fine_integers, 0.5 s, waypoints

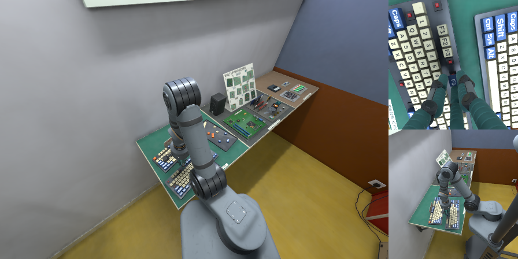R 403 179 56, 0 0 -100, 31 95 0, 18. Base. Camera 18 158 790, 66 -9 -74, -13 -99 0
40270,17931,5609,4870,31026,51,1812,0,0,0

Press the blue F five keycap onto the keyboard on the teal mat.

40199,18028,4270,5005,31004,51,1401,-7,-7,1
